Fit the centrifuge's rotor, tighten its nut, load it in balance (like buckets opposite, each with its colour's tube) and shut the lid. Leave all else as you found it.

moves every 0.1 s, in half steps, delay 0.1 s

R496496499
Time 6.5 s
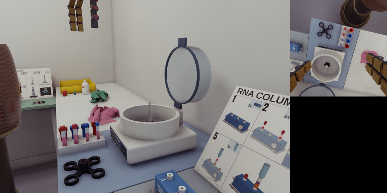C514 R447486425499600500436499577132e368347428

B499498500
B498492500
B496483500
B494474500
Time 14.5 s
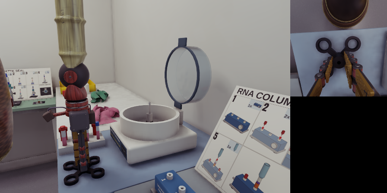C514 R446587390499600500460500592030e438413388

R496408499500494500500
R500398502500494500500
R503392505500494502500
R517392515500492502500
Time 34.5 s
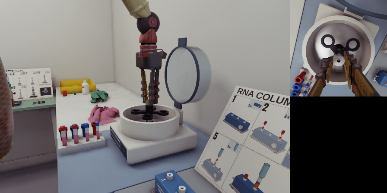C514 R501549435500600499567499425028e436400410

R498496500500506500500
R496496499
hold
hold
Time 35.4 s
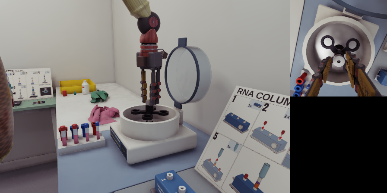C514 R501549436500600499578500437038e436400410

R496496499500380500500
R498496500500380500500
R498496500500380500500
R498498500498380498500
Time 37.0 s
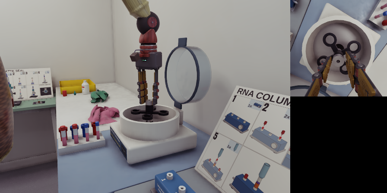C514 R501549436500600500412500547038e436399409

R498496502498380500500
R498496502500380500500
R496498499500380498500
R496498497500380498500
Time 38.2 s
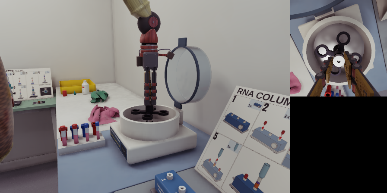C514 R501549436500600500514500401028e437399410

hold
hold
R496496499500546500500
R496496499502592500500
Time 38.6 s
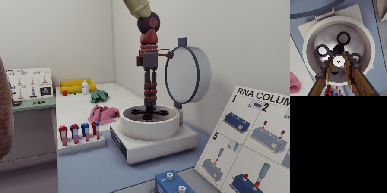C514 R501549436500600500514500401028e437399410

R496498499502618500500
R496498499502620500500
R496498501502620500500
R496496501502620500500
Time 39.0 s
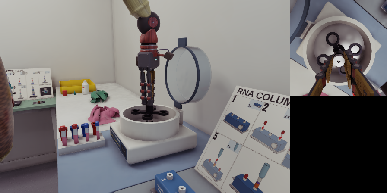C514 R501549436500600500446500416028e437399410

R496496501502620500500
R496498501502620500500
R496498501502620500500
R496498501502620500500
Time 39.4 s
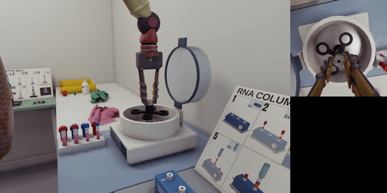C514 R501549435500600500401500483028e437399410

R496498501502620498500
R496498501502620498500
R496498501502620498500
R496498501502622500500
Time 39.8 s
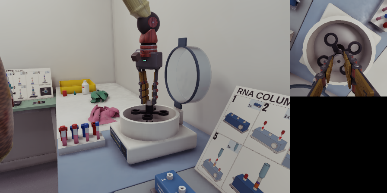C514 R501549435500600500421501561028e437399410

R496498501502620500500
R498498502502620500500
R498496502502620500500
R498496502502620498500
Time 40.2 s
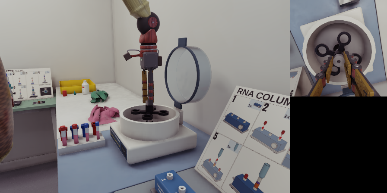C514 R501549435500600499492501600028e437399410

R498496502502620498500
R498496502502620498500
R498496502502620498500
R498496502502620498500
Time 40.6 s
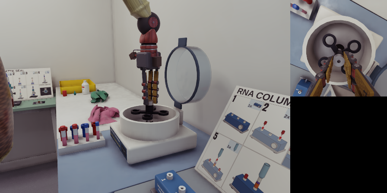C514 R501549435500600499569501573028e437399410

R498496502502620498500
R498496502502620498500
R498496502502620498500
R498496502502620498510
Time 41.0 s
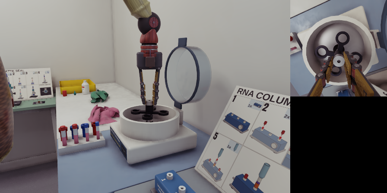C514 R501549436499600499599501488028e438399410

R498496502500620498500
R498496500500612498500
R498496500500574500500
R496498499502532500500
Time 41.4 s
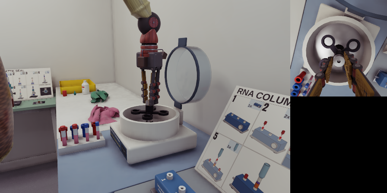C514 R501549436499600500561500421036e438399410

hold
hold
hold
hold
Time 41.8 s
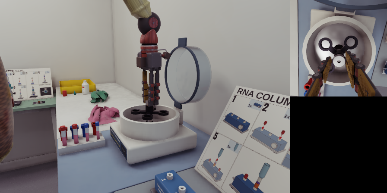C514 R501550436499600500556501417038e438399410

hold
R498496500498454500500
R498496500498408500500
R498496500498382500500
R496496499500380500500
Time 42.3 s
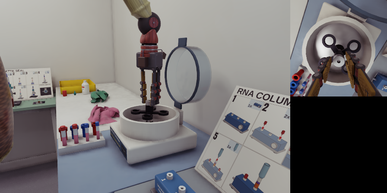C514 R501550436499600499584500445038e438399410

R496496499500380500500
R496496499500380498500
R498496500500380498500
R496496499498380500500
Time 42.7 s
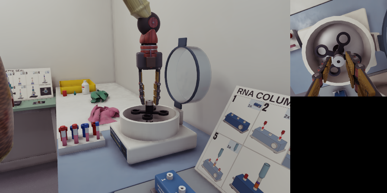C514 R501550436500600500597500525038e438399410

R498496500498380500500
R496498499498380500500
R496498499500380500500
R496496499500380500500
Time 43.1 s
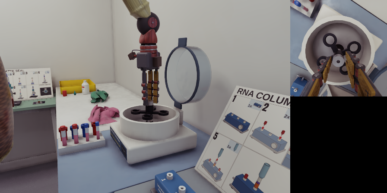C514 R501550436500600500537500593038e438399410

R498496500498380500500
R498496500498380500500
R498496500498380500500
R498496500500380500500
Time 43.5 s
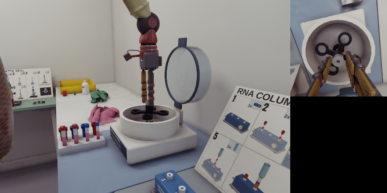C514 R501549436500600500465500594038e438398410

R496498499500380500500
R496498499500380498500
R496496499498380498500
R498496500498380500500
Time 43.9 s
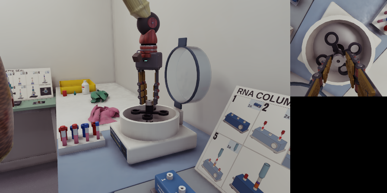C514 R501550436500600501407500537038e438398410

R498496502498380500500
R498496500500380500500
R496496499500380500500
R498496500500380500500
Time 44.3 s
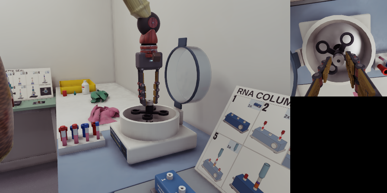C514 R501550436500600501410500456038e438398410

R498496500498380498500
R498496500498380498480
R496496499500380500500
R496496501500388500500
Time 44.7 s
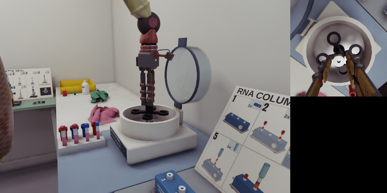C514 R501550436500600500472500404038e438398410

R498496500500428500500
R496496499500470500500
R496496499500494500500
hold
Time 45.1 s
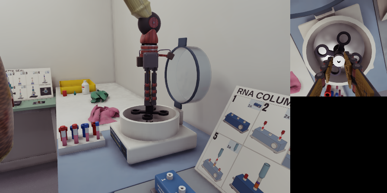C514 R501550435499600500514500401028e438398410

hold
hold
hold
R498496502500544500500
